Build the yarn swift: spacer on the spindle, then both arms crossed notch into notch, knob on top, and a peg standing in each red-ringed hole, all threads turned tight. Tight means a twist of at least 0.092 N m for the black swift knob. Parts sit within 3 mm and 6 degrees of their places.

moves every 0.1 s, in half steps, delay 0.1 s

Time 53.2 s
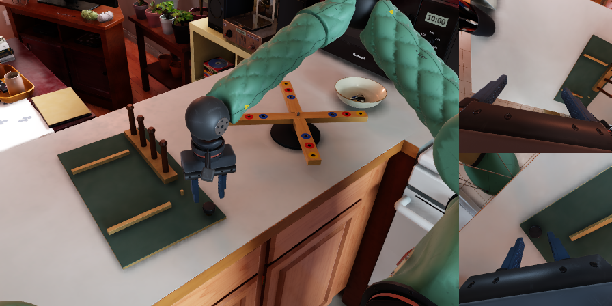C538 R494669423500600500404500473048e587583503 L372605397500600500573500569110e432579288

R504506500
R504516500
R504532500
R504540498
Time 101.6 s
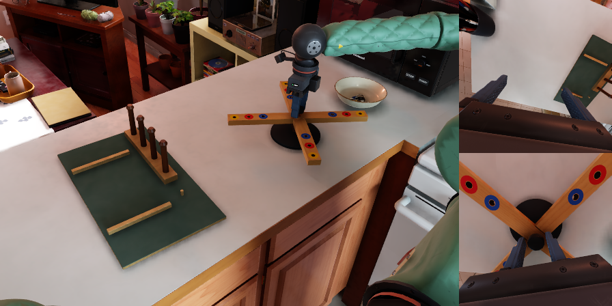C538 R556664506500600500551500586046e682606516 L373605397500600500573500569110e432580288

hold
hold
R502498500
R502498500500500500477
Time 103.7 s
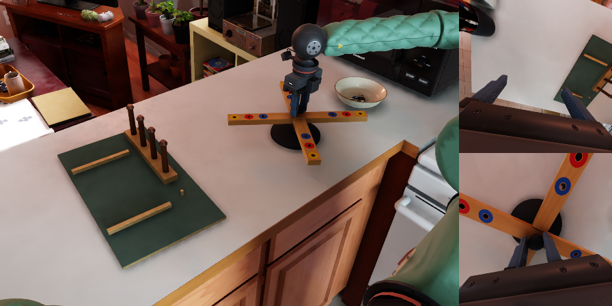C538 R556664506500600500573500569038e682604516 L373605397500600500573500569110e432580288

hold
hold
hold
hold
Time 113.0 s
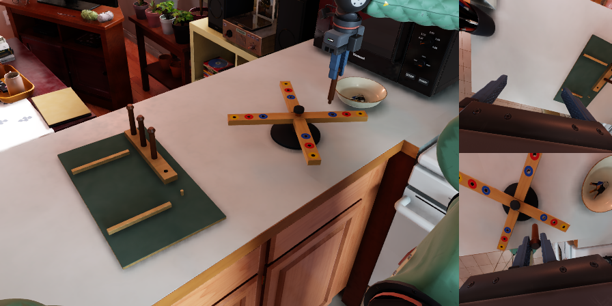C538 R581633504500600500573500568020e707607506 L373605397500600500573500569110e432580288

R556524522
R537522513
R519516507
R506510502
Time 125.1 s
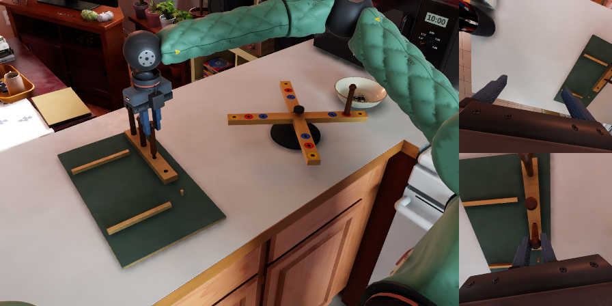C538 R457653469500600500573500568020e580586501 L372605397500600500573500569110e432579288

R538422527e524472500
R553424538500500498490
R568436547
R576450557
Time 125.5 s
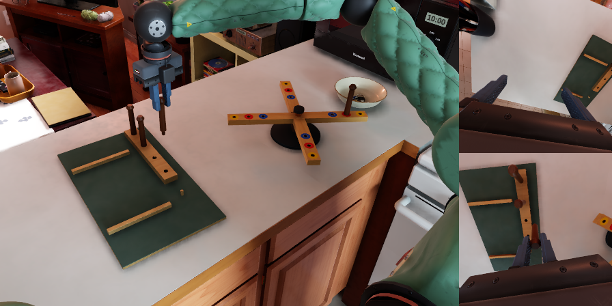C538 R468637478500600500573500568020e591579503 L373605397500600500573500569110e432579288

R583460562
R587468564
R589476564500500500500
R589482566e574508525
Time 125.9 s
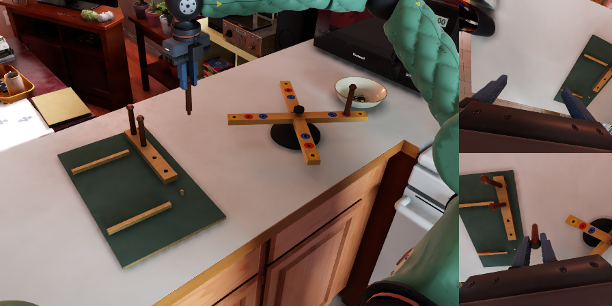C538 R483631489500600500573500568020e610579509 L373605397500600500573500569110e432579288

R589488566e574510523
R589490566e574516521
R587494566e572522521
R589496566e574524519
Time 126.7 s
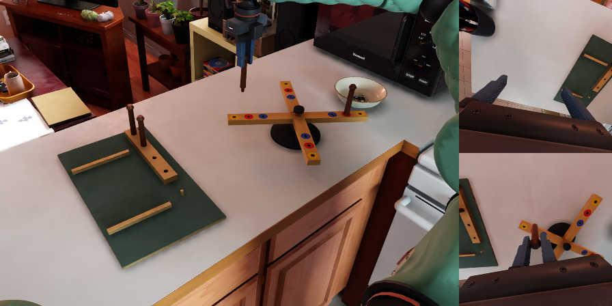C538 R522630519500600500573500568020e647585516 L373605397500600500573500569110e432579288

R589502566
R589506564
R587510564
R583514562
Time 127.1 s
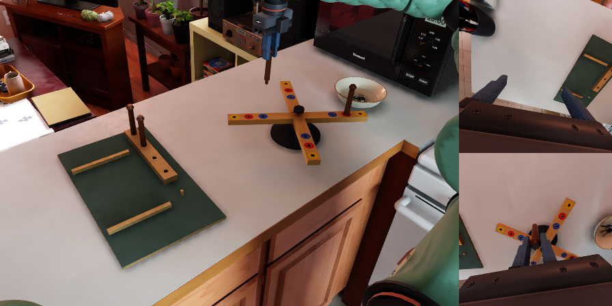C538 R540632532500600500573500568020e664591516 L373605397500600500573500569110e432580288

R574518555e548528501
R563522546e538522499
R546524533
R530522520
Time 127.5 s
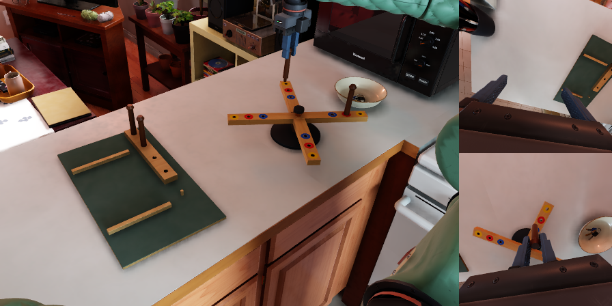C538 R551637540500600500573500568020e675597516 L373605397500600500573500569110e432580288

R515516509
R506510504
hold
hold
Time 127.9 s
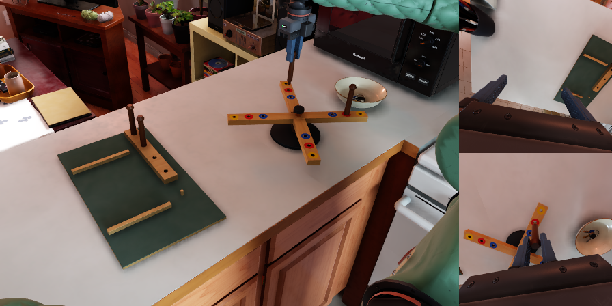C538 R553640542500600500573500568020e677599516 L373605397500600500573500569110e432580288

hold
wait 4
R500498498
hold
hold
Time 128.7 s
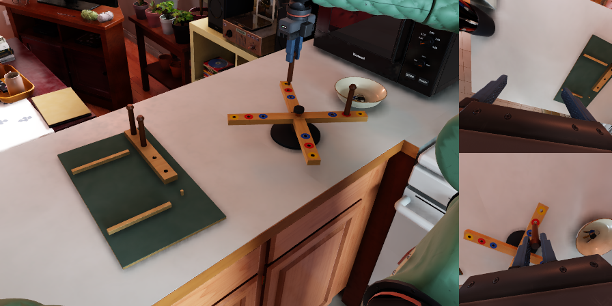C538 R553640542500600500573500568020e677599516 L373605397500600500573500569110e432580288

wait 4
R504506498
R504514498
R504516500502500498500
R502514500
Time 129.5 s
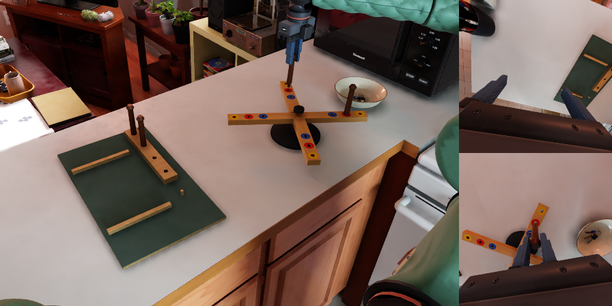C538 R553642542501600501573499568020e677599516 L373605397500600500573500569110e432580288

R502512498
R502510498
R502510500
R502512500
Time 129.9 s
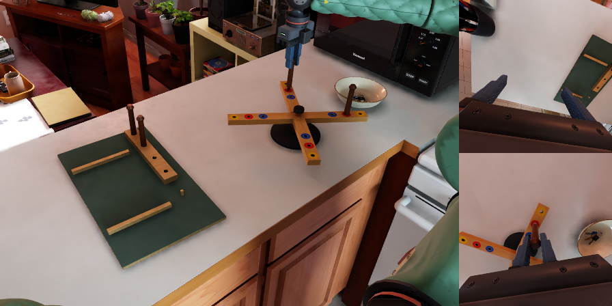C538 R553646542501600501573498568020e677601516 L373605397500600500573500569110e432580288

R502520498
R502526498
R502528498e486506505
R502524498
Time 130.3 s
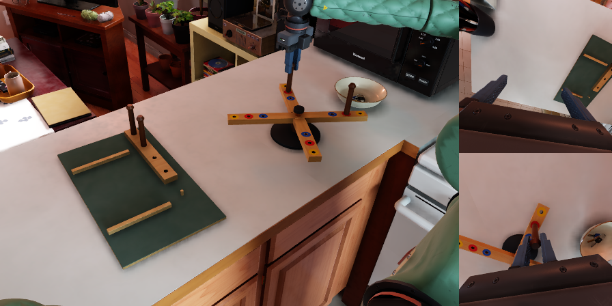C538 R553651542501600501573498568020e677602517 L373605397500600500573500569110e432580288

hold
hold
R504512500
hold
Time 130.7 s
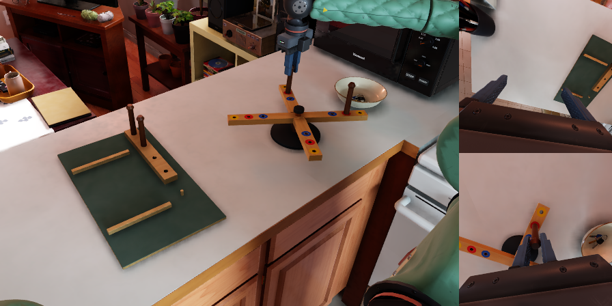C538 R553651542501600501573499568020e677602517 L373605397500600500573500569110e432580288

R504510500
R504502498
R504494498
R504488500
R502482500
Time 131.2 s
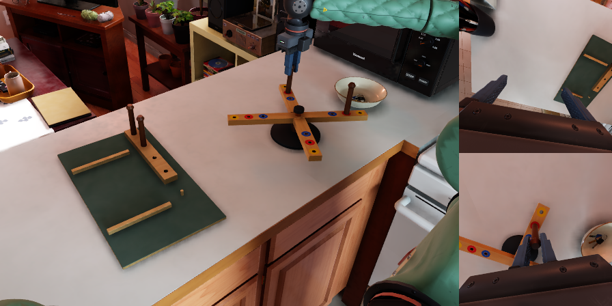C538 R553650542501600501573499568020e677602517 L373605397500600500573500569110e432580288

R502484498
R502490498500500500516
hold
hold
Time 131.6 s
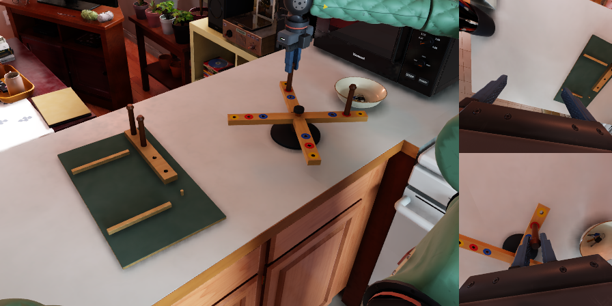C538 R553648542501600500573499568020e677601517 L373605397500600500573500569110e432580288

R502498498
hold
hold
hold
R502488498
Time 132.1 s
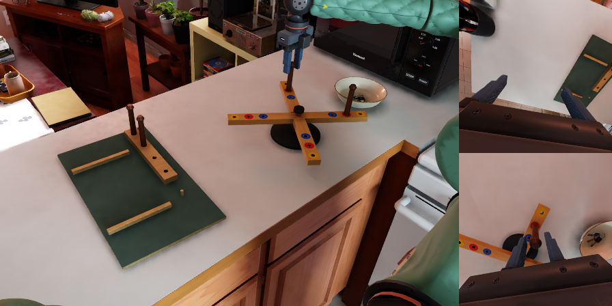C538 R553648542501600500573499568036e677601517 L373605397500600500573500569110e432580288

R502476498
R498458498
R489446493
R462448475e448468504
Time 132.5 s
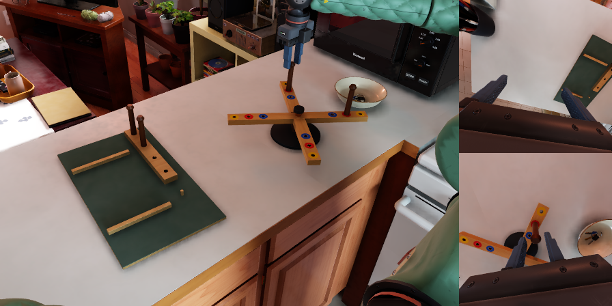C538 R551640541501600501573499568036e676599516 L373605397500600500573500569110e432580288

R433464457e424464506
R410476446e406466507
R404484443e400472507
R403488441e396476506
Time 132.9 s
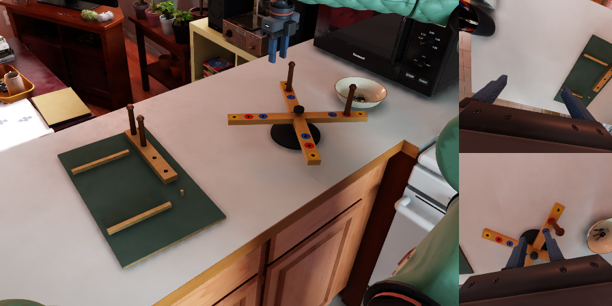C538 R535636532502600500573499568036e660591517 L372605397500600500573500569110e432580288

R406492443500500502500e398478501
R406494443
R408494443
R408496445
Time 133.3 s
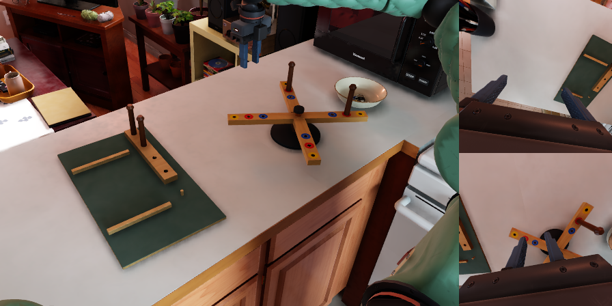C538 R514635520501600501573499568036e641587517 L373605397500600500573500569110e432580288

R404496445e389488488
R404498443e389490484
R403498441e386492480
R408500443e388498478
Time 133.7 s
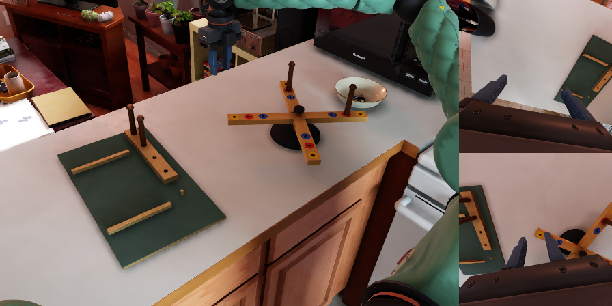C538 R493635508501600500573499568036e620583513 L372605397500600500573500569110e432579288

R408498445e390500474
R408502445e390506470
R408504445e389510466
R406510445500500502500e387514462
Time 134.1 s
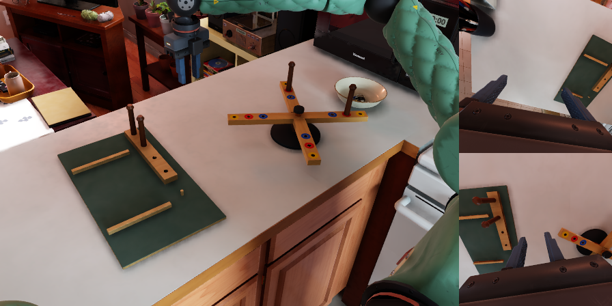C538 R473636497501600500573499568036e600582508 L372605397500600500573500569110e432579288

R406512445e387516458
R412518446e393522458
R416524448e397528457
R435532461e415532466
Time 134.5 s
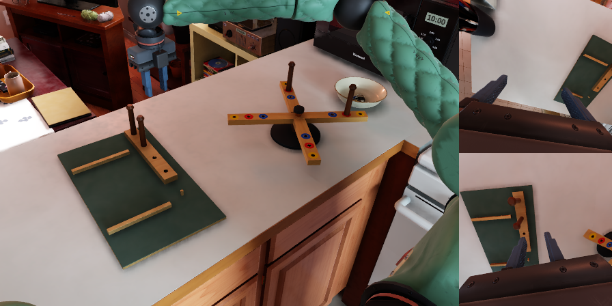C538 R453640485501600500573499568036e580584499 L372605397500600500573500569110e432579288

R454534471e434532475
R477530486e455530485
R493522492e471526492
R502510500e482520495
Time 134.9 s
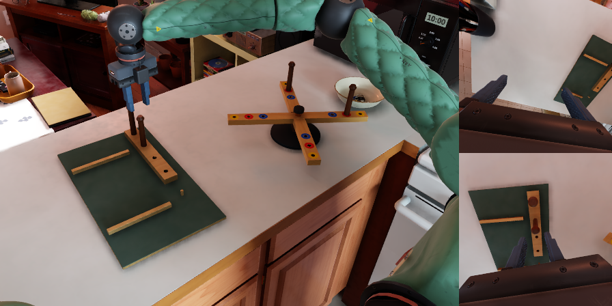C538 R446647481501600500573499568036e573587497 L373605397500600500573500569110e432579288

hold
hold
hold
hold
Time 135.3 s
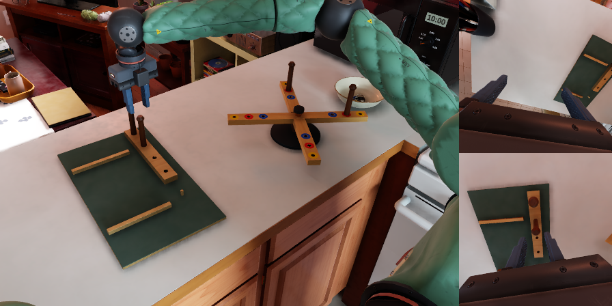C538 R446647481500600501573499568036e573587497 L372605397500600500573500569110e432579288

hold
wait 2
R504496500
R506496502
hold
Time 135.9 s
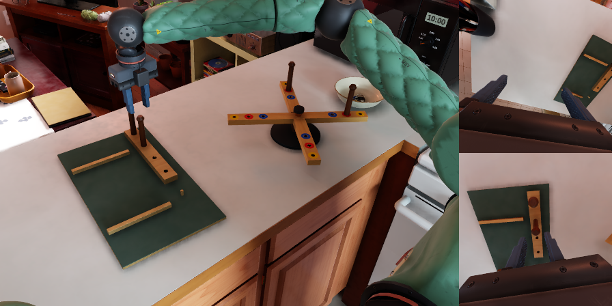C538 R446647482500600501573499568036e573587497 L373605397500600500573500569110e432579288

hold
hold
R504504500
R504512500
R504526502
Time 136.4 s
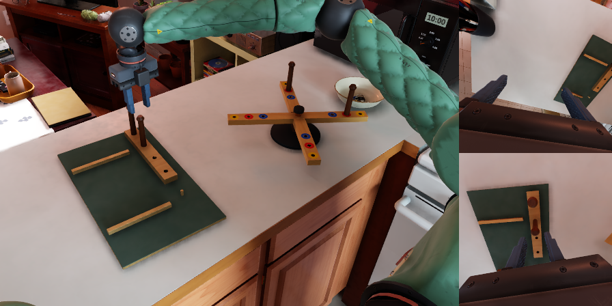C538 R447648482500600501573499568036e574588497 L373605397500600500573500569110e432579288

R504536502
R504540502
R502538500
R502526500
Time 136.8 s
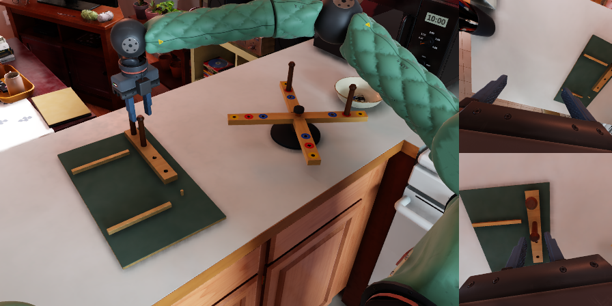C538 R447656482501600501573499568036e573592499 L372605397500600500573500569110e432579288

R504518498
R504508500
hold
hold
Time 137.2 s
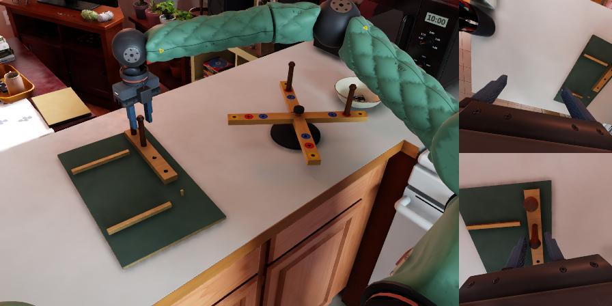C538 R447660482500600501573499568036e573593499 L373605397500600500573500569110e432579288

R504496500498500500478
hold
hold
hold
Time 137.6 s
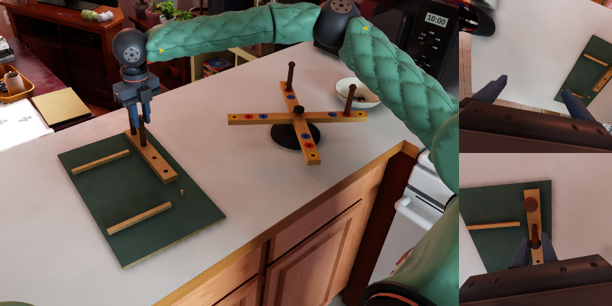C538 R447660482501600500573500568021e573594499 L373605397500600500573500569110e432579288

hold
R502496498500500502492
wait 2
R504496500500500500500
hold
R502494500
R502490500
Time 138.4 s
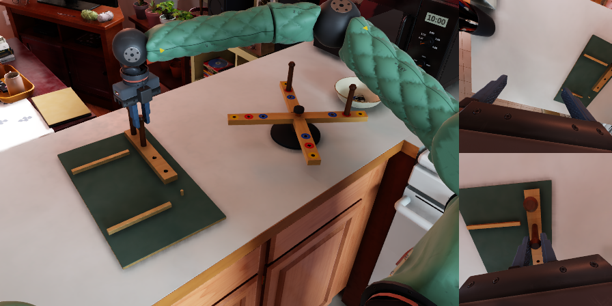C538 R447660482500600500573500568020e573593499 L372605397500600500573500569110e432579288

R504480500
R504466500
R510450499
R520434499
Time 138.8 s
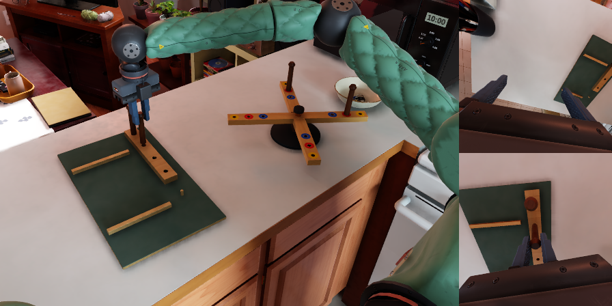C538 R447655482500600500573500568020e574591499 L372605397500600500573500569110e432579288

R538422497
R558422494e532466504
R578426492500500500490
R592440491
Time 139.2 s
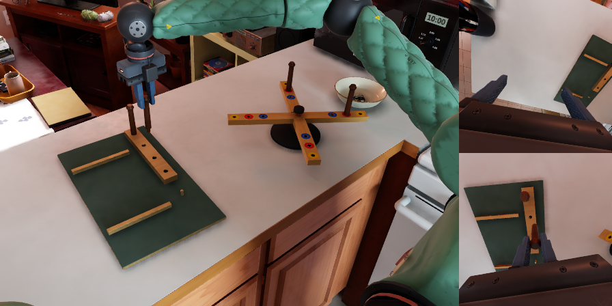C538 R455640481500600500573500568020e584582501 L372605397500600500573500569110e432579288

R602454491
R608466490
R610476490
R612484490
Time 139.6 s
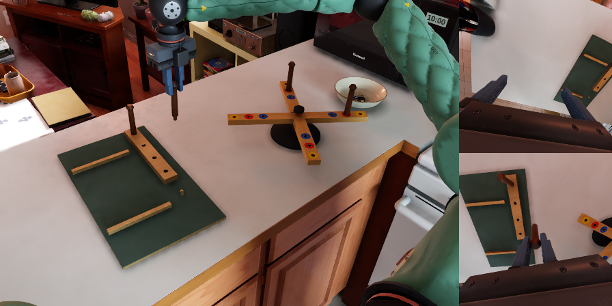C538 R476632479500600500573500568020e603577506 L373605397500600500573500569110e432579288

R613488488e584496522
R613492488
R613494488
R616498490
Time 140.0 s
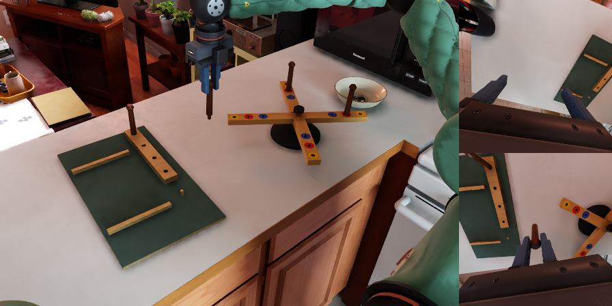C538 R499630476500600500573500568020e625576511 L373605397500600500573500569110e432579288

R612500490
R614502490e589514512
R616502490
R613502488
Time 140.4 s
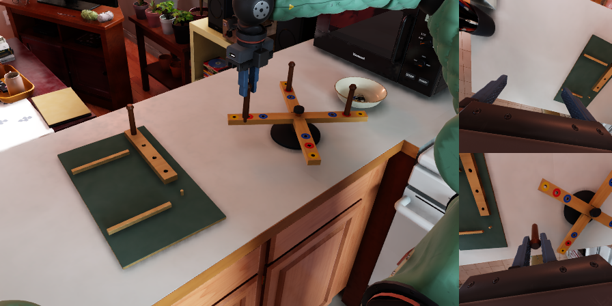C538 R525630474500600500573500568020e646578513 L373605397500600500573500568110e432580288

R613508488
R610512490e588530504
R604518490e584530500
R590522491
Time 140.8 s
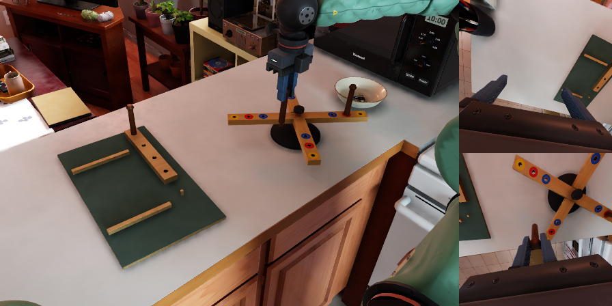C538 R547633471500600500573500568020e667584513 L373605397500600500573500569110e432580288

R570524493
R550526494
R530522498
R516514499
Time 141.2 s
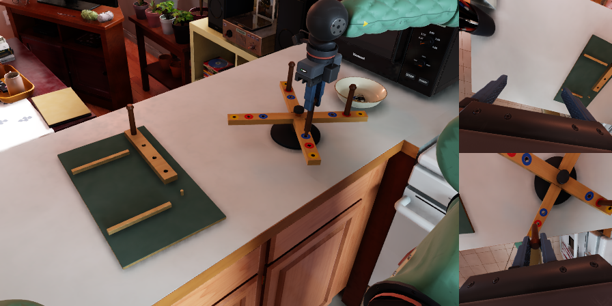C538 R558638470500600500573500568020e677590513 L373605397500600500573500569110e432580288

R506508500
hold
hold
hold
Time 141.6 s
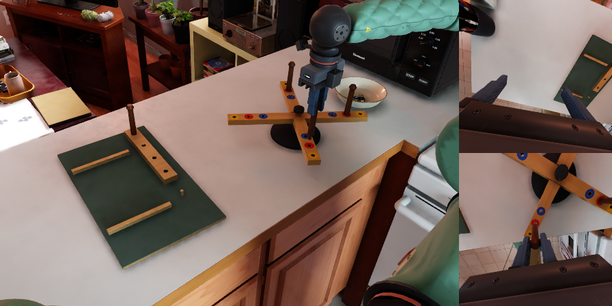C538 R559640470500600500573500568020e677591513 L373605397500600500573500569110e432580288

hold
hold
hold
hold
R502498498
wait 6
R504506500
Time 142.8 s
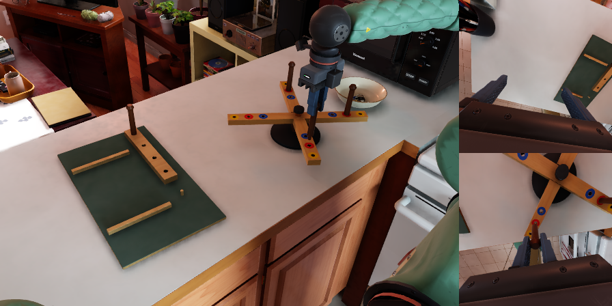C538 R558640470500600500573500568020e677590513 L373605397500600500573500569110e432580288

R506514500502500498500
R506518500
R504514498
R504512498
